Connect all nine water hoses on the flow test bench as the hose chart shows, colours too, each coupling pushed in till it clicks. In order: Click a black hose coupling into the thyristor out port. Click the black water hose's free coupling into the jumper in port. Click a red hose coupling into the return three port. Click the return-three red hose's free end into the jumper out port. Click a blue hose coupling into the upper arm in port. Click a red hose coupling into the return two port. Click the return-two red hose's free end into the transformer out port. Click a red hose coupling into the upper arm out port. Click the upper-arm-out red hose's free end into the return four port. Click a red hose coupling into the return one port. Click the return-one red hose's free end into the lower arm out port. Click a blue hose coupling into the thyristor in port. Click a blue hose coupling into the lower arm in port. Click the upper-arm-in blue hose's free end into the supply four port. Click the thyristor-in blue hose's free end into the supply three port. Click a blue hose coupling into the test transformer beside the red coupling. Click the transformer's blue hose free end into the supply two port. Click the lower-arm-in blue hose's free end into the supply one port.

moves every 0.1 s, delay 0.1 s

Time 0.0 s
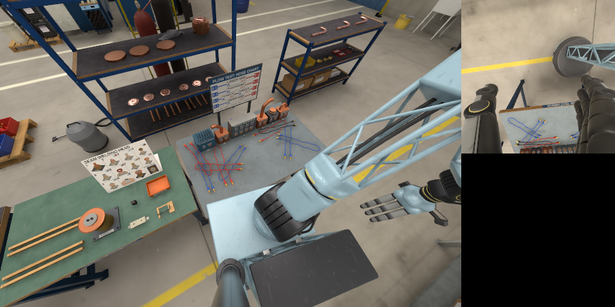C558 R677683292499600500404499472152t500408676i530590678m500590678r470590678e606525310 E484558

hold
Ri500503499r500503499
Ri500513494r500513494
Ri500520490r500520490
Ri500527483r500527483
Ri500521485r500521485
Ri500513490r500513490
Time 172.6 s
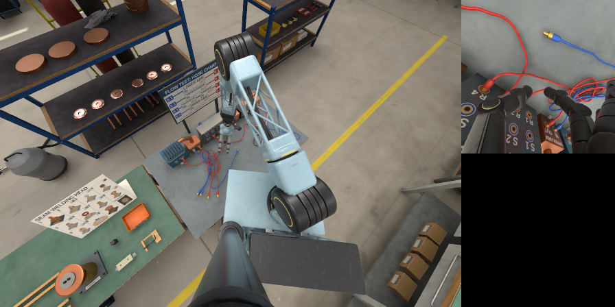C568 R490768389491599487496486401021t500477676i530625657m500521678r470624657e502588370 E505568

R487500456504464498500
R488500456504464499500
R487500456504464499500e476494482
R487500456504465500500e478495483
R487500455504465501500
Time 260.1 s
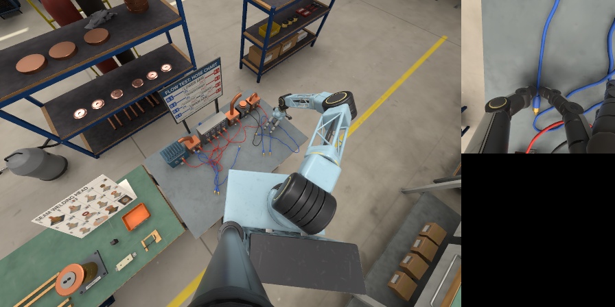C568 R601792446500600500434500425001t500486677i530624657m500510680r470625657e623643365 E505568

Rt500517492i500493506m500475487r500493506
Rt500524488i500492506m500465480r500493506
Ri500492506r500492506
R500500498i500492506r500492506
R501493498i500492505r500492506
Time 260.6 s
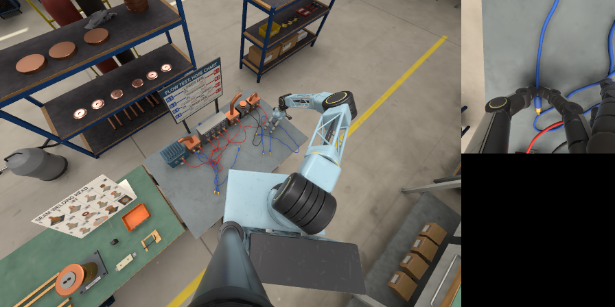C568 R601792446500600500434500425000t500486677i530616664m500509679r470617663e623643364 E505568

R502485498i500492505r500492505
R503479498i500492505r500492505
R503479497i500492505r500492505
R503481498i500492505r500492505
R502486498i500491504r500493504
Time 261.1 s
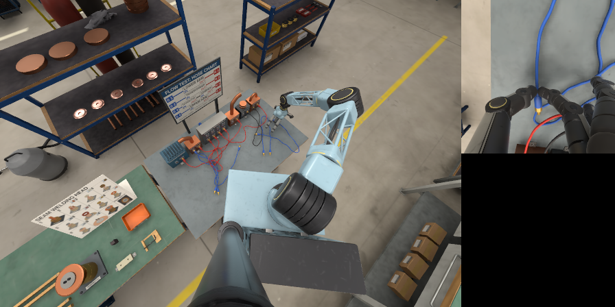C568 R602785445500600501434500424000t500486677i530604672m500509679r470605671e625636364 E505568

Rm500467481
R500498499i500496502
Rr500498501
hold
hold
R488496499e498498502
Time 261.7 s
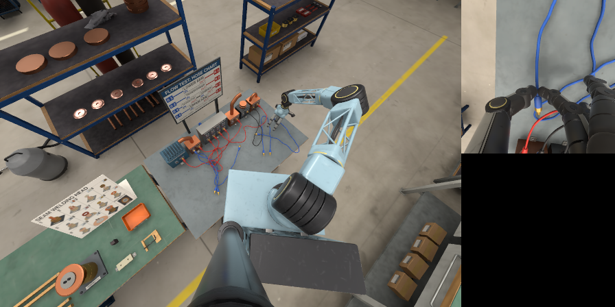C568 R602781444500600500434500424000t500486677i530595676m500509679r470598675e626633363 E505568

R475492499499501500500r500499500e494493504
R462488499498502502500
R455486499496504503500r500499500
R450488498494506505500r500498500
R449492496494507505500
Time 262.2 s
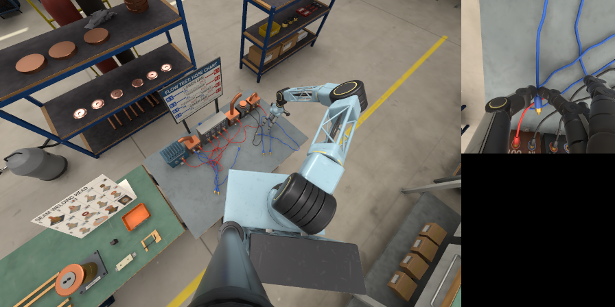C568 R586776444497600497431495427000t500486677i530595676m500509679r470596676e621629367 E505568

R449497493494506505500e485506508
R450500492494506506500e487512507
R450504490494506506500e486514507
R451506492495506506500e484514508
R454511501496505504500e478519509
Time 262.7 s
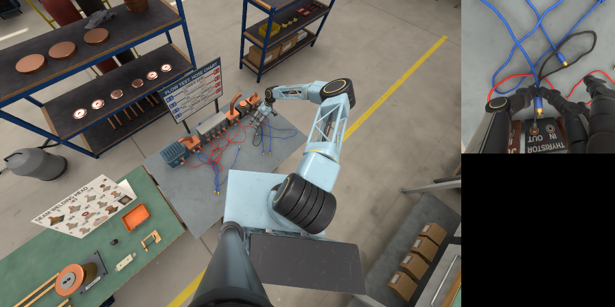C568 R563775440488599488425483436000t500486677i530595676m500509679r470594676e614632371 E505568

R460516511498503503500
R469516518
R480513517
R490507511
hold
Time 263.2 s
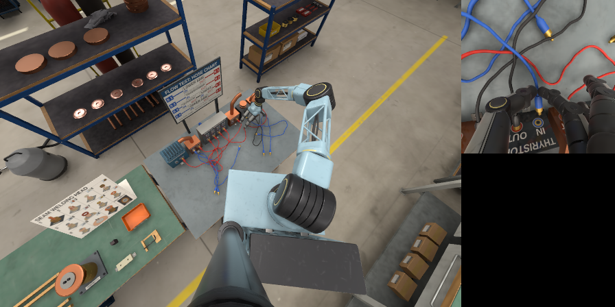C568 R544782445483597485423477440000t500486677i530595676m500509679r470594676e600644376 E505568

hold
hold
R500500500
R499500502500501500500
R497500506499501500500
